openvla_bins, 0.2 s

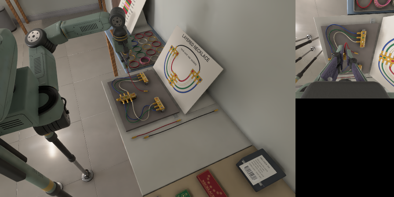R -117 -188 966, 5 65 76, 94 -29 18, 7. Base. Camera 1593, -2 -64 -77

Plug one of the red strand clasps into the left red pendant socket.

123 130 162 126 118 128 0 128 128 128
